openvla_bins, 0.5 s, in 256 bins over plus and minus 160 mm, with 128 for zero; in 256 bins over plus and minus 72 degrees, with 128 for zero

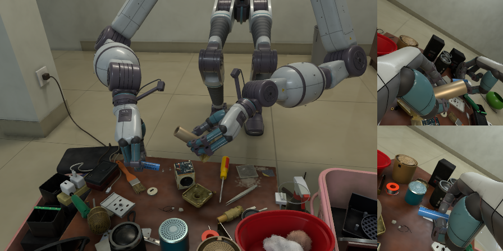R -129 111 791, 15 92 36, -4 37 -93, 2, tips 25 42 133, 28 72 135, 9 56 79. L 16 42 843, -88 42 23, -3 -53 85, 24, tips 22 -34 153, 29 -80 154, 6 -77 154. Camera 648, -4 -85 -53

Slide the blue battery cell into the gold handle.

133 43 127 105 95 148 0 128 128 128 128 128 128 128 128 128 128 128 128 128 128 128 21 128 128 128 128 128 128 128 128 128
